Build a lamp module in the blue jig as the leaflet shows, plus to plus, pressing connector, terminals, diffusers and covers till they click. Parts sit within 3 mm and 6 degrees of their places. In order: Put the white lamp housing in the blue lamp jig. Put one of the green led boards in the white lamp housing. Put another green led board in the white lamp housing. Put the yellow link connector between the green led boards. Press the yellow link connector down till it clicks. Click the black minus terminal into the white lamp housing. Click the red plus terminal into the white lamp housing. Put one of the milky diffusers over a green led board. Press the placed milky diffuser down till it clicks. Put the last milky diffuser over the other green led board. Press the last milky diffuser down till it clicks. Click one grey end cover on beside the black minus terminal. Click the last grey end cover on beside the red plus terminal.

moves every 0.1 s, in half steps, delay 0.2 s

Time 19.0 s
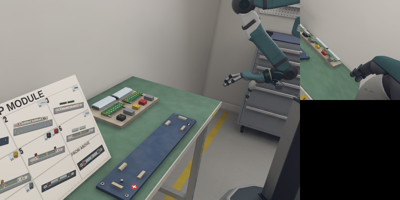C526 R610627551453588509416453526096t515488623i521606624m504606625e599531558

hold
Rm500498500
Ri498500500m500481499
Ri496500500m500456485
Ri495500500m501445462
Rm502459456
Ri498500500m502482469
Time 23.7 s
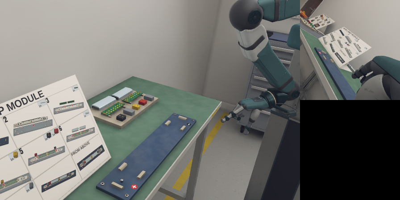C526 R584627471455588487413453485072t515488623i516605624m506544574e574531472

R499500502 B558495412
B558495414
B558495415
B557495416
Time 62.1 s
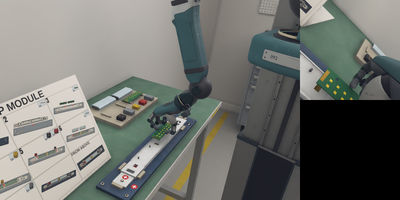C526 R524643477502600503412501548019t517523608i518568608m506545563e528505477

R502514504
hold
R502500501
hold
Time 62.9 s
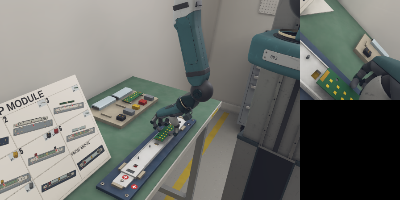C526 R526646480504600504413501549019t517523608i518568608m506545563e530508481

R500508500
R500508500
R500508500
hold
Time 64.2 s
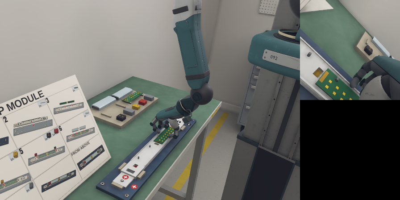C526 R526649480503600504414501550024t517519608i518572608m506545563e530511481

Rm500499505
R500496500t499501500m500500505
R500488500i499499500m500500505
R500472500i500499500m500500504
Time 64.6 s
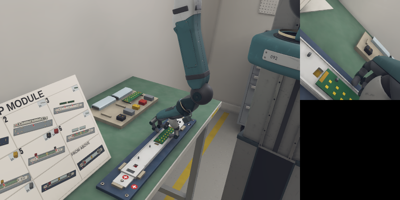C526 R526649480503600504414501550026t517518607i517575607m506544568e530511481

R500456500m500500503
R501448498
R501450498
R500464500
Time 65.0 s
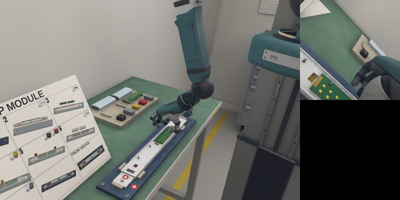C526 R526642480503600504414501550025t516519607i517574607m506544574e530506481

R500482500
hold
hold
hold
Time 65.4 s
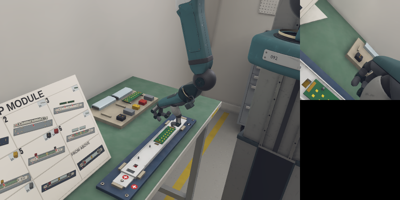C526 R526636480503600504414501550025t516519607i517574607m506544574e531498480

B497500500
B489500500
B477500500
B464500500
B452500500
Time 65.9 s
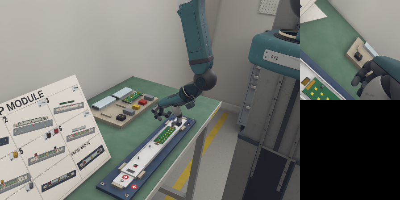C526 R527636481503600504413501550025t516519607i517574607m506544574e532498481

B444500500
B437500500
B433500500
B431500500
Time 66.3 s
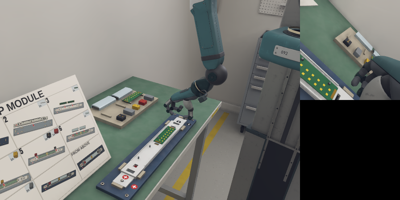C526 R541636496503600504413501550025t516519607i517574607m506544574e544498495

B433500501
B437500501
B443500501
B451500501
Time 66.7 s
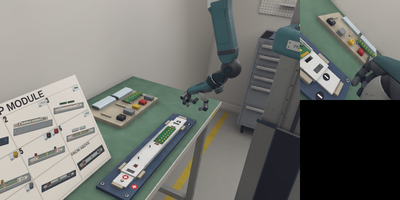C526 R561636519503600503413501550025t516519607i517574607m506544574e566498520

B461500501
B474500500
B487500500
hold
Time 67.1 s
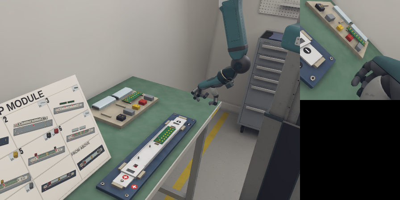C526 R572636531503600503413501550025t516519607i517574607m506544574e575498531

hold
hold
hold
hold
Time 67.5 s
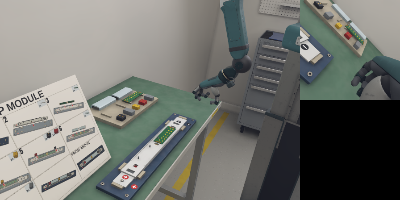C526 R573636532503600504413501550025t516519607i517574607m506544574e577498533

hold
R477500508
R451498516499498502500
R424496526
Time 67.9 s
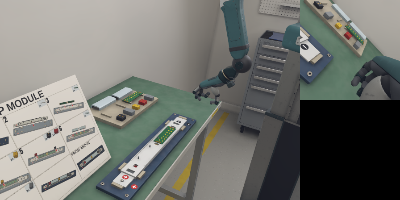C526 R572636532503600503413501550025t516519607i517574607m506544574e577498533

R410496531499496502500
R401496534
R401496534497498500500
R401494534
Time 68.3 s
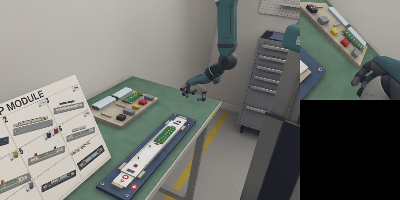C526 R557635538502600503412500548025t516519607i517574607m506544574e576495530

R401494534499498502500
R401496534
R401496534499500502500
R401496534498500503500
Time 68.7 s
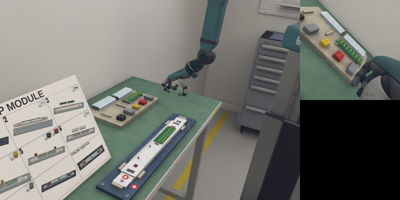C526 R536635545502600501412501547025t516519607i517574607m506544574e575494528

R401496534
R401496534
R401498534499500502500
R404502534
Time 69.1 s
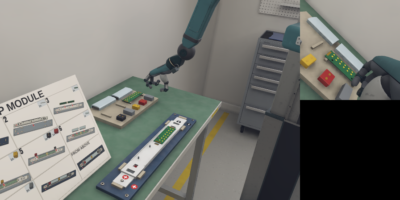C526 R516634552501600500411501547025t516519607i517574607m506544574e573499527

R410510531498502503500
R434520523
R461528513
R484520505
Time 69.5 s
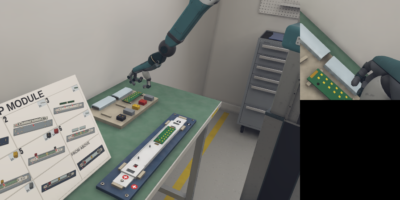C526 R495636559500600498412501547025t516519607i517574607m506544574e572514525

hold
R500500500
hold
R500504500
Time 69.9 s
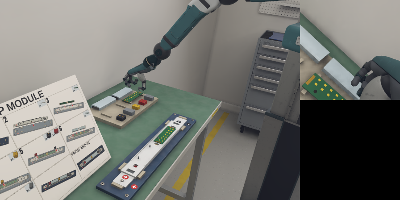C526 R493639560499600498412500547025t516519607i517574607m506544574e572519525

R502524501
R503542502
R504544501
R502532501
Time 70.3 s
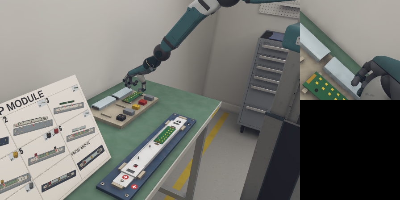C526 R493642560499600498412500547025t516519607i517574607m506544574e572521525

R503520500
R503512500
R503508500
R504506498
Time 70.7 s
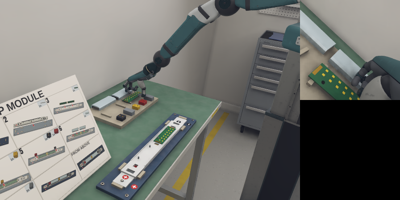C526 R494648560499600498412500547025t516519607i517574607m506544574e573529525

R504504498
R504504498
hold
Rt501504499i500495500
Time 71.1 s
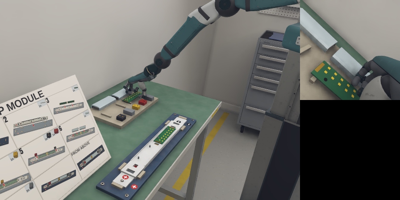C526 R494649560499600498412500547025t516519607i517574607m506544574e573529525

Ri499500500
Ri500501500
Rt500502500
Rt500502500i500501500
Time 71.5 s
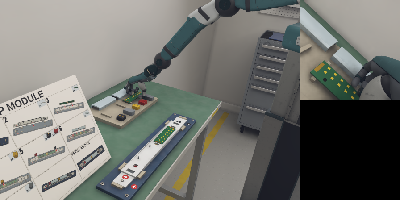C526 R495649560499600498412500547021t517522606i517573607m506544574e573530525

Rt500503500
hold
hold
Rt500502500
hold
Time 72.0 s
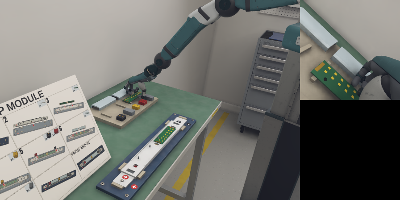C526 R495649560499600498412500547018t517525606i517574607m506544574e573530525

Rt500497500i500499500
Rt500501499i501495499m500500499
Rt500506498i501491497m500500497
Rt501510497i502489496
Rm500500497
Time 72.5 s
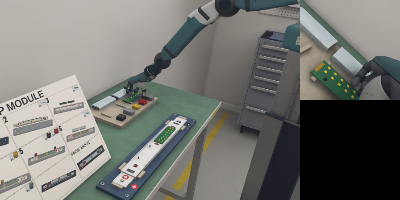C526 R495649560499600498412500547018t517525606i517572607m506544574e573530525

Rt501511496i502489496m500500497
Rm500500497
Rm500500497
Rm500500497
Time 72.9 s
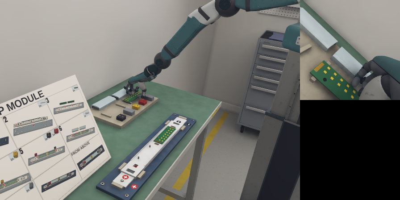C526 R495649560499600498412500547017t517525606i517572607m506544569e573529525

hold
Rm500500497
R500496500
R501488498
R500478500m500501498
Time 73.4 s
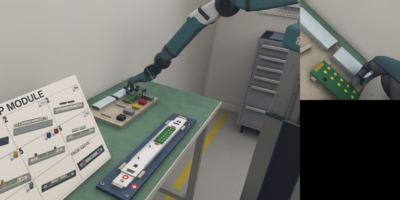C526 R495649560499600498412500547017t517525606i517572607m506544565e573529525

R500472500
R500466500
R500462500
R500468500
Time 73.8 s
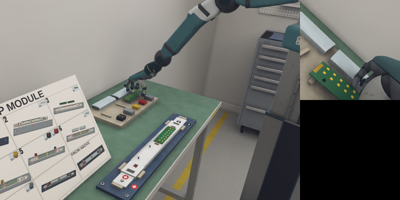C526 R495645560499600498412500547018t517525606i517572607m506545563e573525525

R500484500500500500500
hold
hold
R511496491504488491500
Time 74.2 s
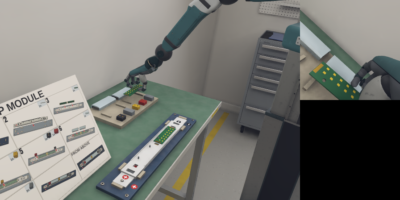C526 R495640560499600498412500547018t517525606i517572607m506545563e572519525

R524494480510474480500
R537492473514460471500
R544492470515450466500
R548490468514446463500
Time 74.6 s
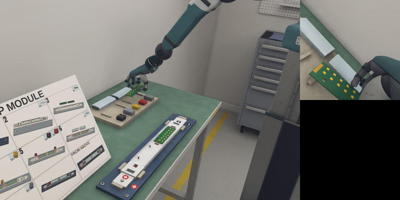C526 R497639558505600502408504540018t517525606i517572607m506545563e572516525

R549490467512444464500
R552492466510442465500
R551494468508442466500
R552496469506440468500
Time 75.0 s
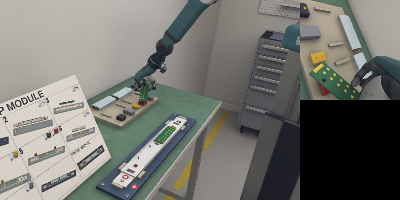C526 R507637553525595518403525506018t517525606i517572607m506545563e571509523

R554496470504440468500
R554496470501440468500
R554496470500440470500
R556498471497438470500
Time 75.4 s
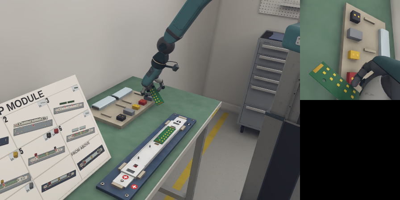C526 R519636547534587536417546469018t517525606i517572607m506545563e570504521

R556498471496438472500
R556498471492438474500
R556500471490438476500
R557500472488440476500
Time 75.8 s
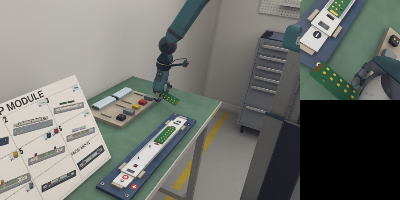C526 R530635542532581549448559438018t517525606i517572607m506545563e569501518

R556500474485440477500
R556502474482440477500
R556502474479440477500
R556504474478440479500
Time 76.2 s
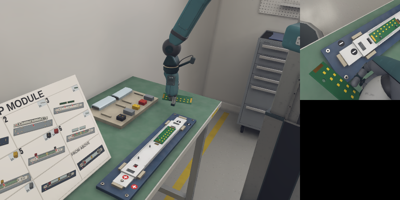C526 R541635536522580555490558419018t517525606i517572607m506545563e569499516

R553504474476440482500
R554506473473442483500
R553506474471442482500
R553508474469444482500
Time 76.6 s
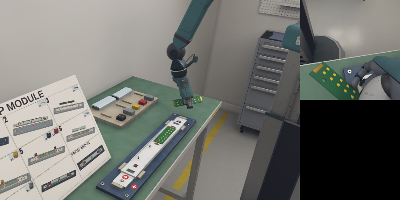C526 R552636531511586550534544417018t517525606i517572607m506545563e568499515

R550508475465444484500
R550510472463446486500
R549512474462450487500
R538510478468460489500
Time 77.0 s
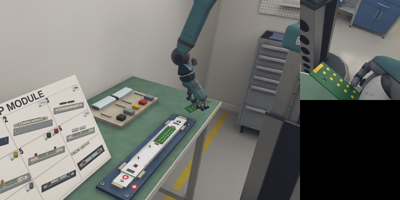C526 R562638525504595532569521431018t517525606i517572607m506545563e568501515

R526506484476472492500
R514504491488484496500
R505502496496494499500
hold
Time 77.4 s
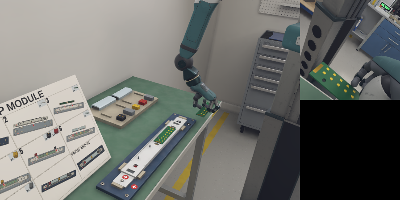C526 R570640520505599512588501452018t517525606i517572607m506545563e568504515

hold
hold
hold
B505500500
B514500500
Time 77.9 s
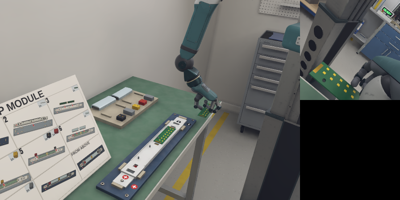C526 R571640519505599510589500454018t517525606i517572607m506545563e568504515

B525500499
B535500499
B545500500
B553500500
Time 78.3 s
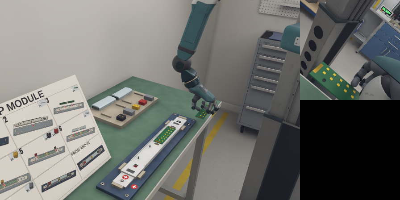C526 R567640514505599509589500454018t517525606i517572607m506545563e564504511

B560500499
B566500499
B570500499
B572500499
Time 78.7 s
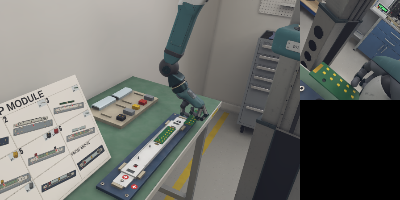C526 R552640498505599509589500454018t517525606i517572607m506545563e551504496

B572500499
B571500499
B568500499
R502500501 B564500499
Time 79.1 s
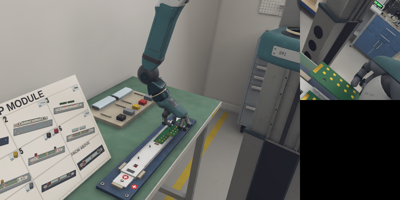C526 R533640476505599510589500454018t517525606i517572607m506545563e531504474

B559500499
B551500499
B543500500
B533500500
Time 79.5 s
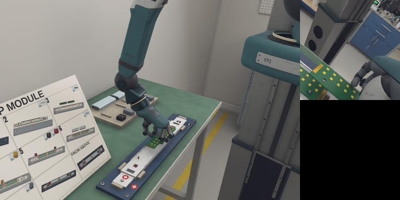C526 R514640455505599510589500454018t517525606i517572607m506545563e511504451

B523500500
B512500500
hold
hold
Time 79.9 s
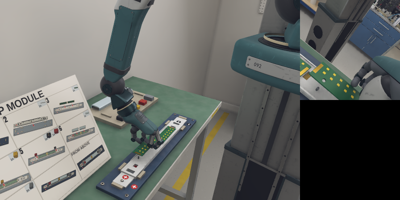C526 R507640447505599510589500454018t517525606i517572607m506545563e504504444

Rt501511495i501489497
hold
hold
hold
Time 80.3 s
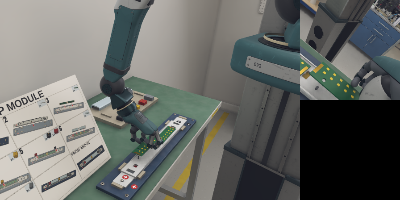C526 R507640447505599509589500454018t517526606i517572608m506545563e504504443

R502502501
R503512502498500496500
R504524501495498494500
R504528501495498494500
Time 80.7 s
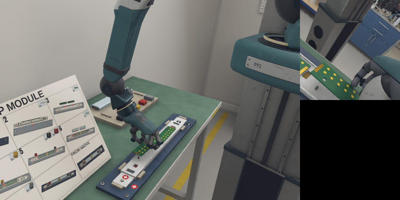C526 R508641447506599509589499454017t518526606i516572608m506545563e504506443

R502526501
R500516500
hold
hold
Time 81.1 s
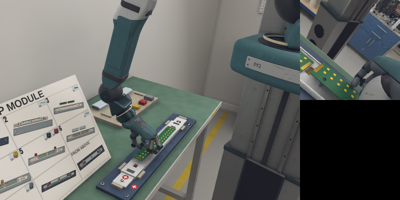C526 R508646447509599507589495454017t518526606i516572608m506545563e504511444

hold
R500502500498500499500
R500506500500500497500
R500508500500500497500
R500508500
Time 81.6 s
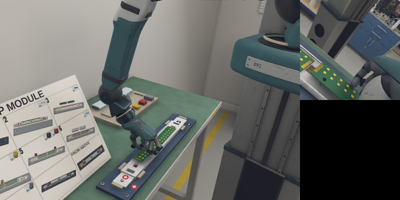C526 R508647447509599506589495455017t518526606i516572608m506545563e504512444

R500508500
R500510500t500510497i502488494
hold
hold
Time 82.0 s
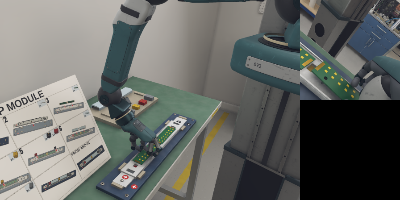C526 R508648447510599506589494454017t518526605i516573609m506545563e504515444

hold
R500498500
R500492500
R500488500
R500486500
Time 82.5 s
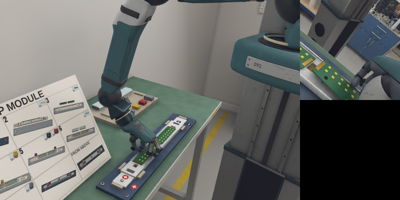C526 R508648447510599506589494454018t518526606i517572608m506545563e504515444

hold
hold
hold
R502502501502500504500
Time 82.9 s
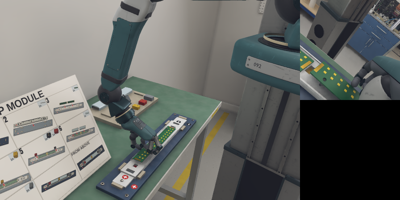C526 R508646447510599506589494455018t517526606i517572607m506545563e504513444

R503502500503500507500
R503504500503500507500
R500506500
R500508500
